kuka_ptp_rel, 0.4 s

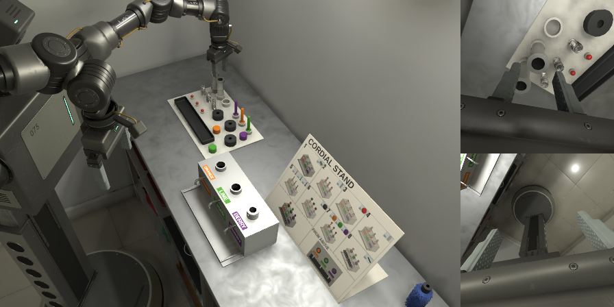R joints 162 17 -126 116 -49 57 -171, 380 -140 511, 0 0 -100, 0 -100 0, 110. L joints 107 72 -132 56 -71 18 47, 398 747 148, 0 0 -100, -47 -88 0, 48. Torso joints 845. Base. Camera 752 -681 1171, -15 68 -72, 98 21 0

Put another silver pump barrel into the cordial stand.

R: PTP_REL {A1 0.04, A2 0.05, A3 0.04, A4 0.08, A5 0.01, A6 -0.02, A7 0.07}
L: PTP_REL {A1 -6.06, A2 -0.57, A3 1.13, A4 -0.21, A5 5.11, A6 1.09, A7 2.10}
